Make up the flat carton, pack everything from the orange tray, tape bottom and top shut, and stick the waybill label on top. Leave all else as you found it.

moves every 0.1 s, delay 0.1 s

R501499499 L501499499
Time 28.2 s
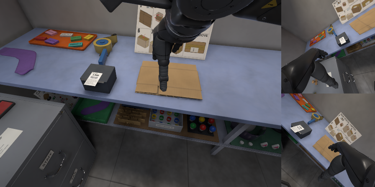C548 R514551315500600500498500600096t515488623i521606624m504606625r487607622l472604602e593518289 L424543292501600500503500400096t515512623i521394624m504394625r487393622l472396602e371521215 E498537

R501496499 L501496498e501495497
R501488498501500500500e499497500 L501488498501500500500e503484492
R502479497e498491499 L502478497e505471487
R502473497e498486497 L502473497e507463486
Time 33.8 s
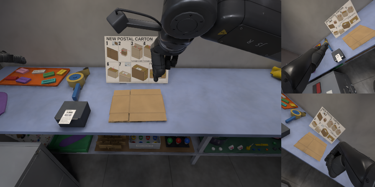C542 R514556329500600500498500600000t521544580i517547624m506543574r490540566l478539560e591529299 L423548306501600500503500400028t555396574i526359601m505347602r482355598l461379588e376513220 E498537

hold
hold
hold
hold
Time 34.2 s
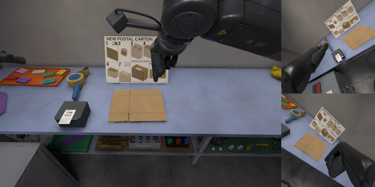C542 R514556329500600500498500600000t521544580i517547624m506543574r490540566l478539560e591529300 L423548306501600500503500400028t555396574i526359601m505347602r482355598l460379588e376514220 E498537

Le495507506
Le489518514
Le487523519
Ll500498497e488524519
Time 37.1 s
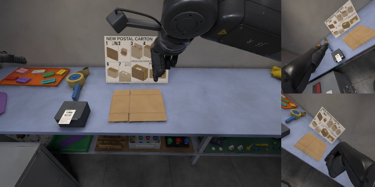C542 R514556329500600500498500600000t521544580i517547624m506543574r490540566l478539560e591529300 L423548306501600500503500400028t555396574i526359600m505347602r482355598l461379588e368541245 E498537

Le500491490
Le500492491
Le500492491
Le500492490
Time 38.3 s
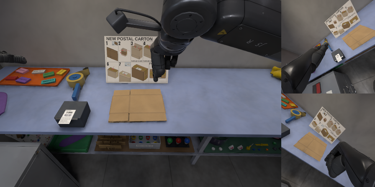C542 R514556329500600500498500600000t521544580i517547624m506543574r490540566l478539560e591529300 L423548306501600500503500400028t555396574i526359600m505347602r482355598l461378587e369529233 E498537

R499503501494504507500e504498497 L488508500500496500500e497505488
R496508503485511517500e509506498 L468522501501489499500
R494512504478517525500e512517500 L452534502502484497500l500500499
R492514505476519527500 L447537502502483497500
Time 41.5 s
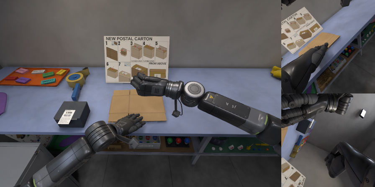C542 R498583363450515585415475454000t521544580i517547624m506543574r490540566l478539560e606581290 L495637330520598506464513408028t555396574i526359601m505347602r482355598l461379588e413621265 E498537

R502517516465515514500
R502518516466515515500
R502520515466516515500
R503520514466516514500
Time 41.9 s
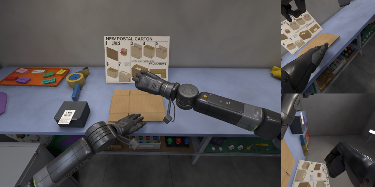C542 R499592370461547579418444493000t521544580i517547624m506543574r490540566l478539560e604576294 L495637330520598506463514408028t555396574i526359601m505347602r482355598l461379588e413621265 E498537

R503521514466517514500
R503522513467517514500
R503523511466517514500
R503522510467518514500
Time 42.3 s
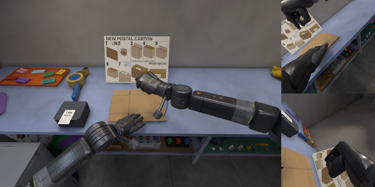C542 R501602375465573559434436540000t521544580i517547624m506543574r490540566l478539560e600572298 L495637330520598506463514408028t555396574i526359601m505347602r482355598l461379588e413621265 E498537

R503523509467519514500 Ll500501501
R503524508467519513500 Ll500498497
R503524507467520513500
R503523506468520513500
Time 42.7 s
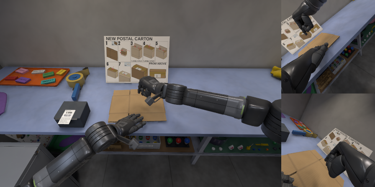C542 R502614378459587527466458584000t521544580i517547624m506543574r490540566l478539560e594569301 L495637330520598506463514408028t555396574i526359601m505347602r482355598l461380589e413621264 E498537

R502524504468520512500
R503524504467521512500
R502520502473517510500e486498506
R501510500485509506500e492499503 Ll499498497
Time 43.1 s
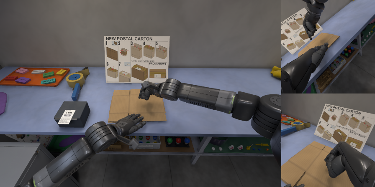C542 R503625379448585501496496600000t521544580i517547624m506543574r490540566l478539560e588569304 L495637330520598506463514408028t555396574i526359600m505347602r482355598l461379588e413621264 E498537

hold
hold
R500499499501500499500
hold
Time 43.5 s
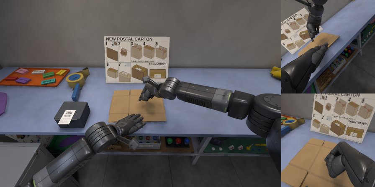C542 R503625379447585499498500600000t521544580i517547624m506543574r490540566l478539560e588569304 L495637330520598506463514408028t555396574i526359600m505347602r482355598l461380588e413621264 E498537

hold
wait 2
L500498499
R500498499 L500497499
hold
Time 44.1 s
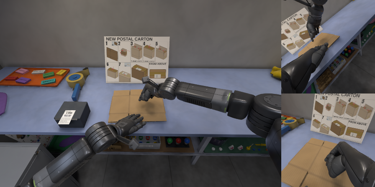C542 R503625379447585499498500600000t521544580i517547624m506543574r490540566l478539560e588569304 L495637330520598506463514408028t555396574i526359600m505347602r482355598l461380588e413621265 E498537

hold
hold
R501509497 L500506501
R501518496 L501513502
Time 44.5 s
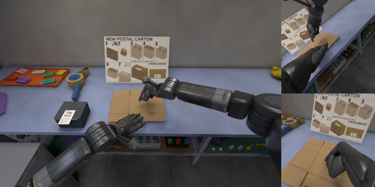C542 R503628379447585499498500600000t521544580i517547624m506543574r490540566l478539560e588570304 L495638331520598506463514408028t555396574i526359600m505347602r482355598l461379588e413621264 E498537

R501521496 L501515501
R500516498500501500500 L500512501
R500514498 L499510500
R502512498 L501510499
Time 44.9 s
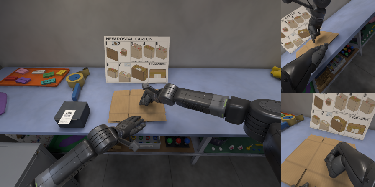C542 R503634378447585499499500600000t521544580i517547624m506543574r490540566l478539560e587574303 L495643331520598506463514408028t555396574i526359600m505347602r482355598l461379588e414622262 E498537

R510507497 L509506497
R518502496 L519501495
R524501495e518495494 L524500494500500501500m500501501
R526501495 L526500495r501501501
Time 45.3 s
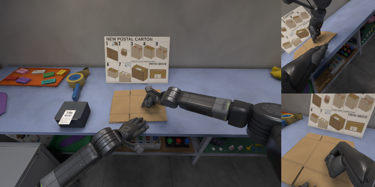C542 R509635377447585500499500600000t521544580i518546624m506543574r490540566l478539560e591575302 L501644330520598507463514408029t555396574i526359600m504346601r481355597l460379588e419624263 E498537

R526501495i500503501 L524500495e519503508
R523501494 L522498495r501501501
R516501495i499503501 L515493492r501501501
R507501497i499504501 L508487488r501501501
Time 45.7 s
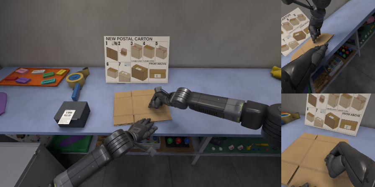C542 R517635376447585500499500600000t521544580i518546624m506543574r490540566l478539560e598573298 L509643328519598507463514408028t555396574i526359600m504347602r483355597l460379588e425625265 E498537

L504487485l500501501
Ri499504501 L504492482l500498497
L505498479r499499500
L505501479
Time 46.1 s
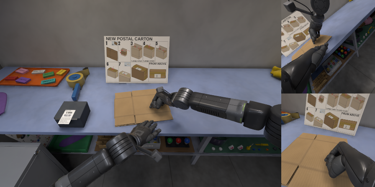C542 R518635375447585500499500600000t521544580i518546624m506543574r490540566l478539560e598573298 L511640321520598507463514408028t555396574i526359600m504347602r483355597l461380589e427627263 E498537

Ri499505502 L503502485
Lr500499499
Ri499505502 L500500498r500499498
hold
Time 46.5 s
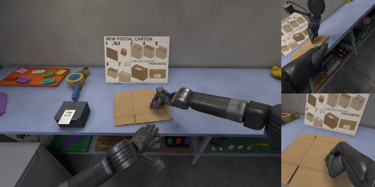C542 R517635376447585500499500600000t521544580i517547624m506543574r490540566l478539560e598573299 L512641318520598507463514408028t555396574i526359600m504347602r482354597l461379588e427628261 E498537

hold
Ri499505502 Lr500499498
R500502499499499500500 L499500500500499500500
R500504499499496500500i499506502 L498503503500497500500
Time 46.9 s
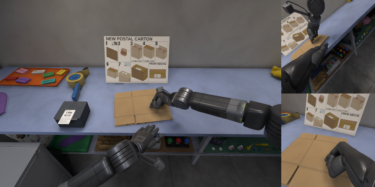C542 R517635376446584499498500600000t521544580i517548624m506543574r490540566l478539560e598573299 L512641318520598507464514408028t555396574i526359600m504347602r483357601l461379588e427628261 E498537

R500505500500493499500i499503501 L496508505500494500500
R500507499500492499500 L495511506500492499500r500497497
R500508500500492499500i499505501 L494511507500492499500
R500508499i499506502 L496508508500495500500r500497496
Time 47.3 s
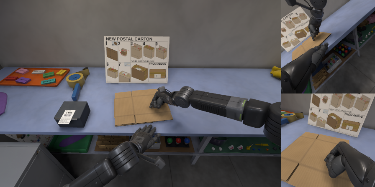C542 R518635376447584494488499599000t521544580i518546624m506543574r490540566l478539560e597571300 L510646321520598509474514405028t555396574i526359600m504347602r482355598l461379588e428629259 E498537

R500508498499498499500i499505502e497499502 L497505510
L498501510500499500500
L498500510r500501501
Ri499506502 L499498507
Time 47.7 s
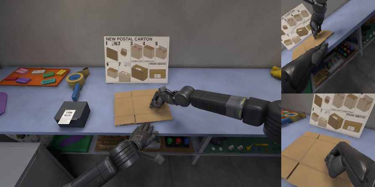C542 R518635376447584494487499599000t521544580i518546624m506543574r490540566l478539560e596571300 L510646324519598509475514404029t555396574i526359600m505346601r483354597l461379588e428629260 E498537

L499495504l500501501
Ri498507502 L499492503m499500500l499498497
Ri498508502 L499490504
Ri498509503 L499490505501500500500m498498498
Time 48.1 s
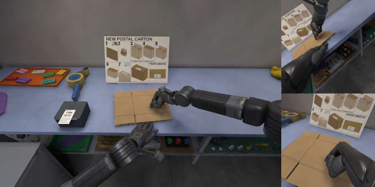C542 R518635376447584494487499599000t521544580i518546624m506543574r490540566l478539560e596570300 L510644325519598509475513404028t555396574i526358600m505349604r483357600l461380589e429628261 E498537

L499490506502500500500m498497497r499498497
Ri498510503 L498490507504500500500m498496496r499497496e497496506
L498490509505500500500m498496496r499496495
L498491510507500500500m499494493r500495495
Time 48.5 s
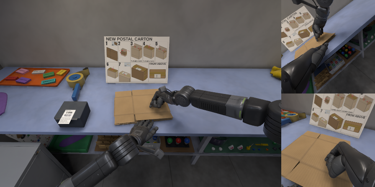C541 R518635377447584494487499599000t521544580i517550625m506543574r490540566l478539560e597570300 L509641328519597513474517405027t555396574i526358600m503350607r482358600l460379588e428627263 E498537

L499492510508500501500r500495495
Ri499505501 L499498508507500501500m500494492
L499504506506500501500i500498497m500494492r500496495
Ri499503501 L499509505505500500500i500499499r500496495
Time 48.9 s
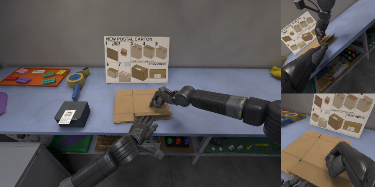C541 R518635377447584494487499599000t521544580i517551625m506543574r490540566l478539560e597570300 L509642330517596520474524406028t555396574i526358600m504348604r482355598l460379588e428627263 E498537

L499511504505500500500m500495493
Ri499503501 L499513503m500499498
L499515503i500499498m501496493r499497496
L498511507m501499498r499497496
